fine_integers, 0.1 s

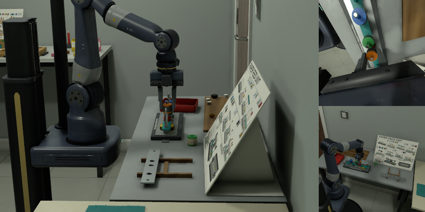R 371 -130 89, 0 0 -100, 100 -1 0, 31. Base. Camera 464 -1880 570, -7 96 -27, 100 6 -2
37087,-12985,8937,22279,22144,-25,3091,0,0,0

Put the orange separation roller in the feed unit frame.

37107,-12973,7814,22274,22138,-16,54,17,-12,5
